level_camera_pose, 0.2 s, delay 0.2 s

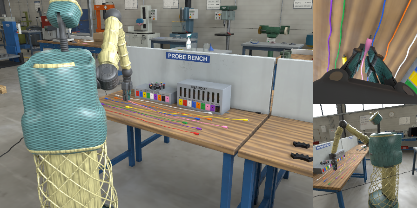R -261 719 2290, -7 100 5, 59 0 81, 13. Base. Camera 774, -1 32 95, 100 2 0
R435680822493600505559500581013 B500500500

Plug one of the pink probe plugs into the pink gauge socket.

R445668820495600506580501560000
